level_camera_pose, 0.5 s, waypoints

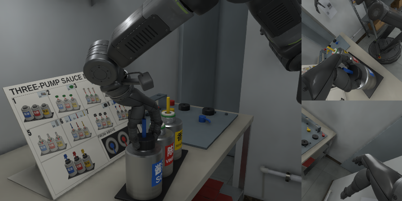R 623 51 1443, 0 100 0, -83 0 56, 96, tips 15 -12 123, 21 106 124, 4 106 125, -13 107 122, -28 104 102. L -17 274 629, 0 100 1, -66 0 -75, 48, tips 22 -16 124, 24 -79 125, 5 -79 125, -10 -40 62, -21 -39 56. Base. Camera 421, 0 27 96, 100 0 0
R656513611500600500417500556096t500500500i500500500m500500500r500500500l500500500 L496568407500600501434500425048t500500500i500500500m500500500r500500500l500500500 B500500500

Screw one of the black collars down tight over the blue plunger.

L496568407500600500409500458030t490489498i500508499m502509498r500499496l500499497
